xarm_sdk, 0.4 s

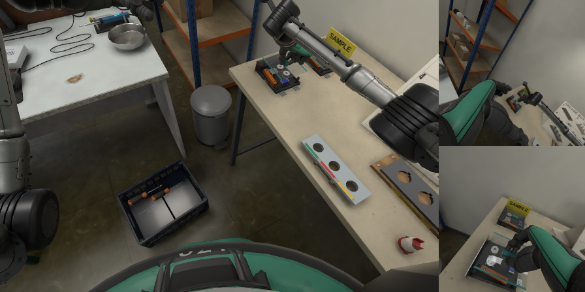R 650 -304 78, 25 3 -97, 25 -97 3, 7, tips 14 36 125, 24 58 126, 6 59 125, -10 43 56, -22 42 51. L 517 42 337, -20 -91 -36, -98 19 7, 96, tips 15 12 123, 21 -106 124, 4 -106 125, -13 -107 122, -28 -104 102. Base. Camera 106 -10 522, 50 -8 -86, -14 -99 1
right.set_servo_cartesian([650.1, -304.3, 78.1, 178.3, -14.3, 14.6])
right.set_gripper_position(64)
right.move_thumb(14.5, 35.8, 125.0)
right.move_index(24.0, 57.6, 126.0)
right.move_middle(5.8, 58.6, 125.1)
right.move_ring(-10.2, 42.7, 55.6)
right.move_little(-21.9, 41.7, 50.9)
left.set_servo_cartesian([517.2, 42.1, 336.9, 169.6, -68.4, -91.2])
left.set_gripper_position(850)
left.move_thumb(15.0, 12.0, 123.1)
left.move_index(21.1, -105.7, 124.2)
left.move_middle(4.0, -106.2, 125.3)
left.move_ring(-12.6, -106.9, 121.5)
left.move_little(-28.1, -104.4, 102.2)
base.move(0.0, 0.0, 0.0)

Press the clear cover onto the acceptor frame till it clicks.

right.set_servo_cartesian([650.9, -303.5, 77.1, 177.9, -14.4, 14.7])
right.set_gripper_position(0)
right.move_thumb(17.0, 50.0, 120.7)
right.move_index(22.8, 50.3, 123.8)
right.move_middle(5.5, 52.9, 122.5)
right.move_ring(-10.5, 42.2, 56.1)
right.move_little(-21.5, 41.7, 51.0)
left.set_servo_cartesian([517.0, 42.1, 337.0, 169.6, -68.4, -91.2])
